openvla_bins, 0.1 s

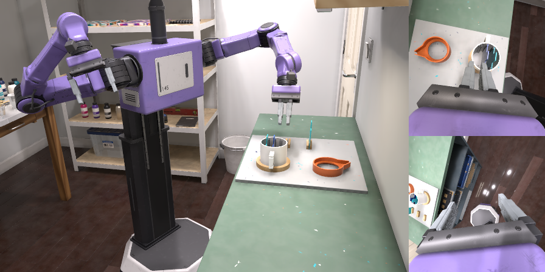R -316 -123 1071, 34 94 4, -92 34 -17, 94. L 273 -51 1240, -11 98 -19, -96 -6 27, 16. Base. Camera 584, -4 -93 -37

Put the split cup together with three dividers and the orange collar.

128 128 128 128 128 128 255 142 122 139 128 128 128 43 128 128 128
